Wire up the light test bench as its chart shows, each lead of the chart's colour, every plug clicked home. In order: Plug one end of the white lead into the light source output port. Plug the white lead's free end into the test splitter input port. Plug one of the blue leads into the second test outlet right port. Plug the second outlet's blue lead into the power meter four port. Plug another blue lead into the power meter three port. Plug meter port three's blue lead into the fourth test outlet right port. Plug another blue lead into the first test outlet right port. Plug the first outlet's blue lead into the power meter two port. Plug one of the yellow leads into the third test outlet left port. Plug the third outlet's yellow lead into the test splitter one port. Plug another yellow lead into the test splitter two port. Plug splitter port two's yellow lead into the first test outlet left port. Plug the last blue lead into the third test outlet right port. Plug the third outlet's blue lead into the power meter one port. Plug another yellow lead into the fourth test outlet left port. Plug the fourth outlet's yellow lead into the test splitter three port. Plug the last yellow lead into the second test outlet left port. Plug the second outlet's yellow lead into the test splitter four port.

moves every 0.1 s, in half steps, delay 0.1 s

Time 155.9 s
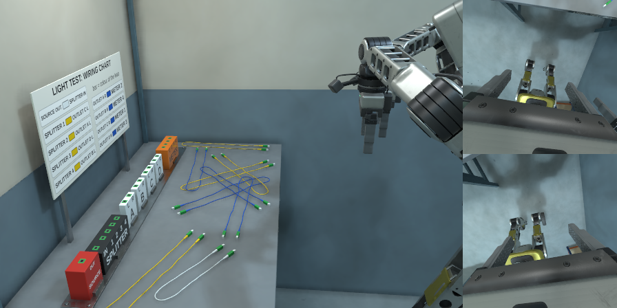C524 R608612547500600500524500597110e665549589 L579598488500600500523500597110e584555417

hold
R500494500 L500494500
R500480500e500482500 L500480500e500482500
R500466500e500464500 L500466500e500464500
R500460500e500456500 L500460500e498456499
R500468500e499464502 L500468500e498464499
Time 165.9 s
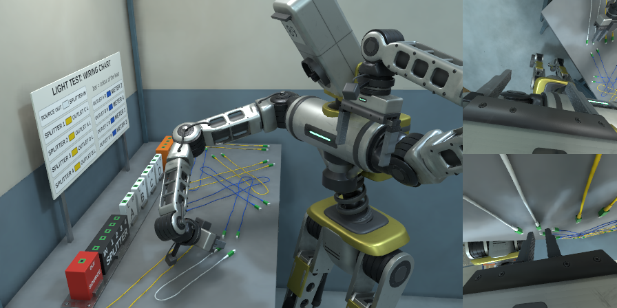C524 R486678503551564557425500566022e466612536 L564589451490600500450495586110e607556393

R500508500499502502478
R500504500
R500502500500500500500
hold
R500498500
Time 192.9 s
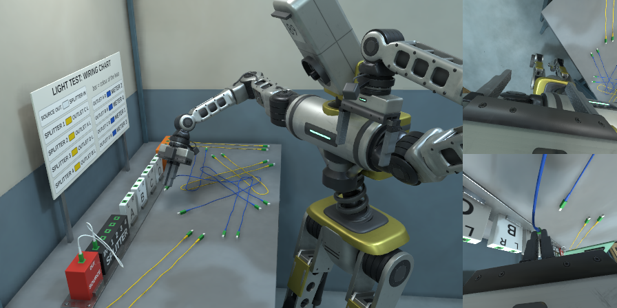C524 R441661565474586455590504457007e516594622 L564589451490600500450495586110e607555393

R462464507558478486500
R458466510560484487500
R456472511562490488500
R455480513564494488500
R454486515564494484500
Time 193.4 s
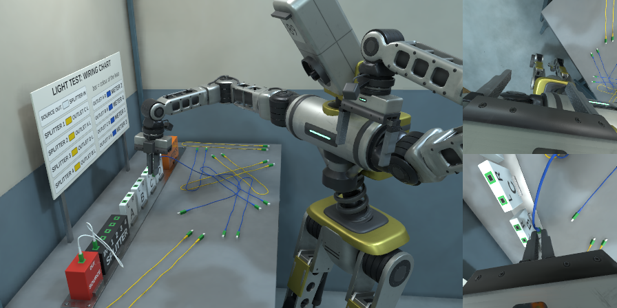C524 R430651567492600503597509478007e491595610 L564589451490600500450495586110e607555393

R459494515560496482500
R464502513554496480500
R471510511542496483500
R479516508529496489500
R489516506516496494500
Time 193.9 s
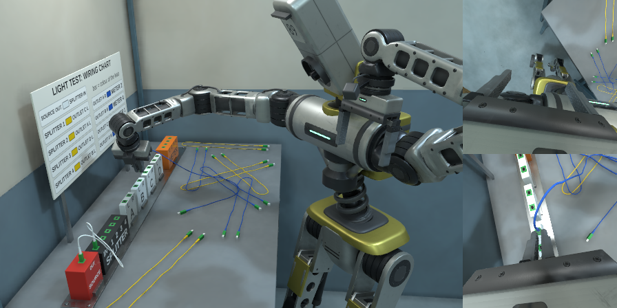C524 R420650570506586550599502485007e472597587 L564589451490600500450495586110e607555393

R494514504
hold
R500504500500500500500
hold
R500500500
hold
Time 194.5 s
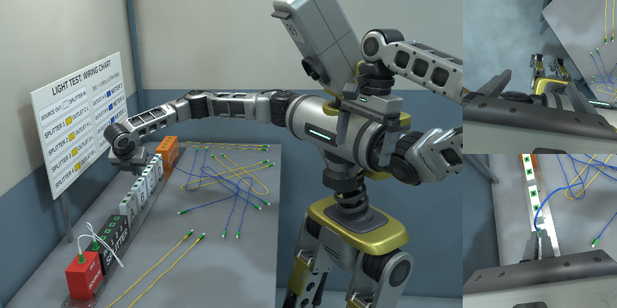C524 R418653571507582557599500487007e470599583 L564589451490600500450495586110e607555393

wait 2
R501506498
R502510496
R502512496
R501510498
R500512500
R500514500
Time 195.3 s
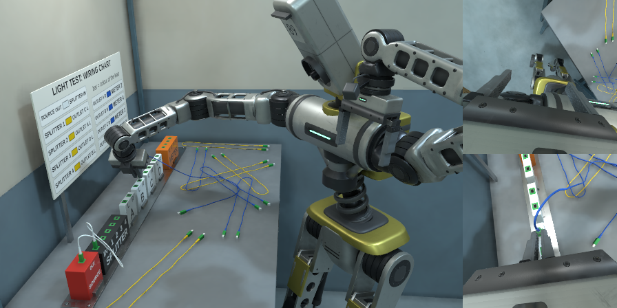C524 R418655571507582557599500487007e470599583 L564589451490600500450495586110e607555393

R500520500
R500526500
R500530500
R499532502
hold
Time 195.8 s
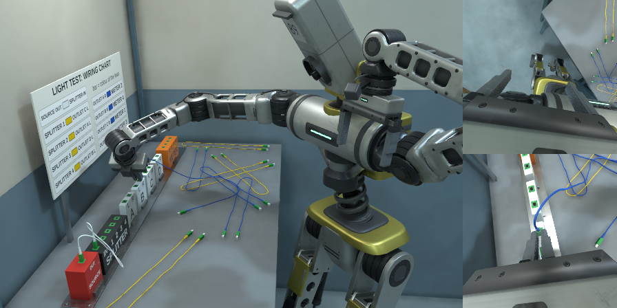C524 R418658570507581558599501487007e470601582 L565589451490599500450495586110e607555393

R501524503
hold
R501522503
R501514503
R501504503
hold
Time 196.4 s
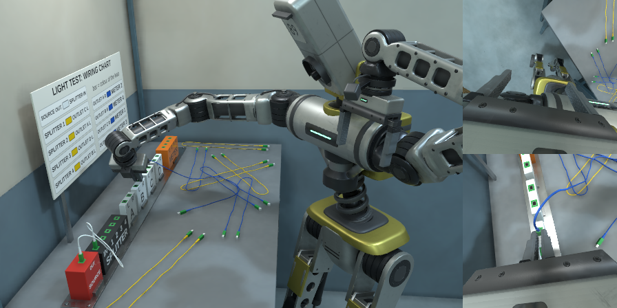C524 R418658570507581558599501487007e470601582 L564590451490599500450495586110e607555393

hold
hold
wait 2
R502502501500500500523
hold
hold
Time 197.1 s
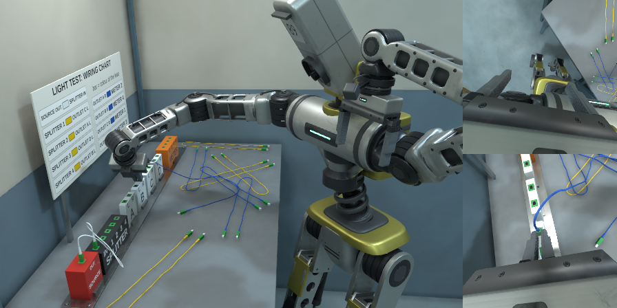C524 R418658570507582557599501487009e470601583 L564589451490600500450495586110e607555393

hold
R498494495
R497482488
R504464476493502501500
R517446466480506502500
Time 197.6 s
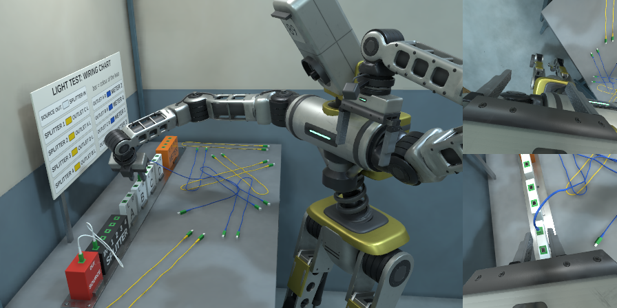C524 R418657569507582557599500487030e470600582 L564589451490600500450495586110e607555393

R532444466463510504500
R546458470450514505500
R555476474441516505500
R560486476437516503500
R562494477438516502500
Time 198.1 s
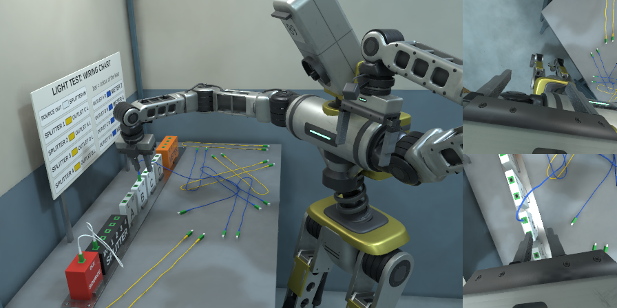C524 R427645561507597524598498478030e477597595 L564589451490600500450495586110e607555393

R563502479438518502500
R562508483439520504500e594490575
R558514486441522505500e601488570
R553520488443524506500e604490558 Le499502502
R547526492446528509500e604486547
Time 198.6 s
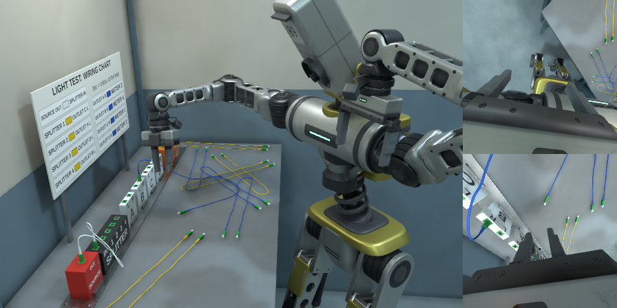C524 R443646556502595469593487466030e500594616 L564590451490600500450495586110e607556393

R540532493448532515500e605492539
R534538497455536518500
R522538499464538523500
R515538500474540526500
R508532501483538525500
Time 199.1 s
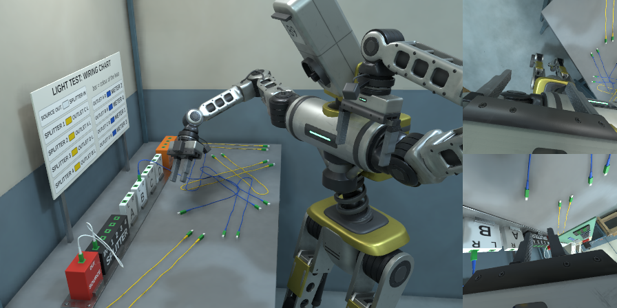C524 R453654554478574436584481449030e526593625 L564589451490600500450495586110e607556393

R502524501494530519500
R497518501500524515500
R498514499501520513500
R498510499502516512500
R499508497501510507500
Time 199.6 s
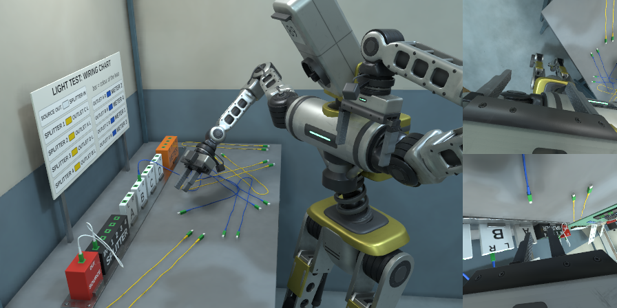C524 R454661554445560442568491427030e528585624 L564589451490600500450495586110e607556393

R499510497502510505500
R498512499504512506500
R500516500506512507500
R499518502506512507500
R499516502
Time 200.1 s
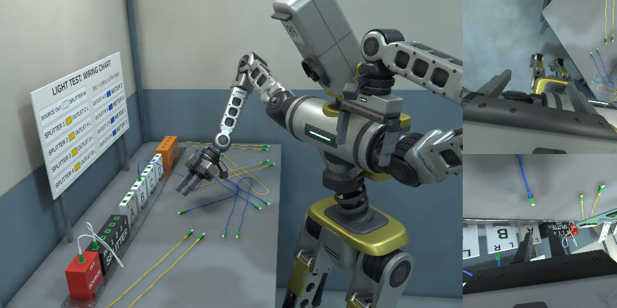C524 R454664554436558450560497420030e516577620 L564589451490600500450495586110e607556393

R499512502502504501500
hold
hold
hold
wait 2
R503532499
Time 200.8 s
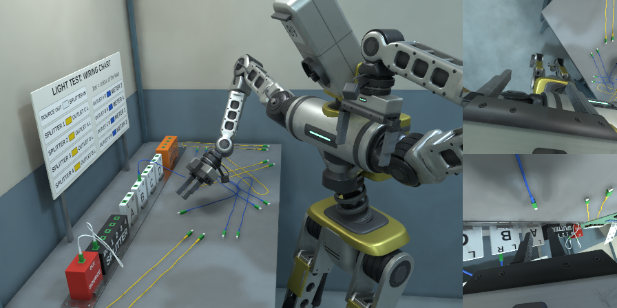C524 R454666554433557453557500418030e513579619 L564589451490600500450495586110e607556393

R504560500500500500492
R504558500
R504540502
R504530502
R502524501
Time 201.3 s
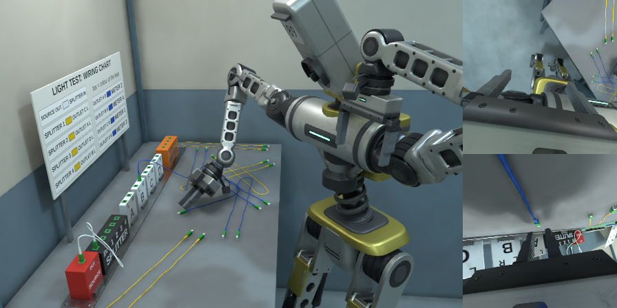C524 R454677554433557453557500418022e507587618 L564589451490600500450495586110e607556393

R500514500
R498508499500500500478
hold
hold
R499502502
